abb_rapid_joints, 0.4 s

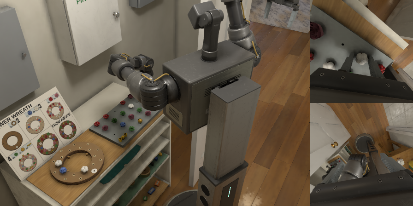R joints 158 -14 34 119 77 93 -161, 30 -372 1486, 2 11 -99, -100 -7 -3, 110. L joints 83 -1 -113 72 -66 0 118, 528 27 887, 0 0 -100, -73 -68 0, 43. Torso joints 840. Base. Camera -736 764 2031, 67 -42 -62, -55 -83 -3
T_ROB_R: MoveAbsJ [158.2,-14.1,33.7,119.4,76.5,93.3,-161.2], vmax, fine, tool0;
T_ROB_R: g_MoveTo 110.0;
T_ROB_L: MoveAbsJ [82.8,-1.3,-112.9,72.1,-66.5,-0.1,117.8], vmax, fine, tool0;
T_ROB_L: g_MoveTo 42.9;
Set_torso [840.4];
Set_base [0.0,0.0,0.0];

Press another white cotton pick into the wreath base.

T_ROB_R: MoveAbsJ [158.2,-14.1,33.7,119.5,76.5,93.3,-161.2], vmax, fine, tool0;
T_ROB_L: MoveAbsJ [82.8,-1.3,-112.9,72.2,-66.4,-0.2,117.8], vmax, fine, tool0;
T_ROB_L: g_MoveTo 2.9;
Set_base [-0.1,0.0,0.0];
